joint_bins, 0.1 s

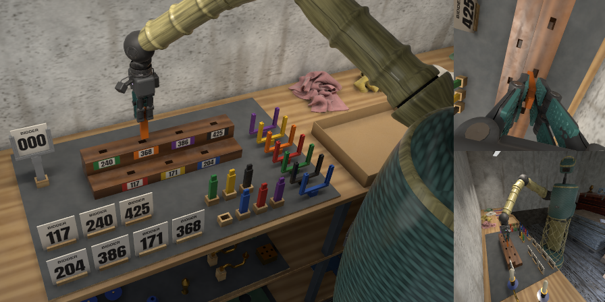R joints 117 12 13 71 -23 -49 132, 919 -270 228, -1 0 -100, 85 -52 -1, 13. Torso joints 829. Base. Camera 152 632 1121, 35 -67 -66, -85 -52 8

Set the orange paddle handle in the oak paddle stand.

126 128 128 126 129 128 127 0 128 128 128 128
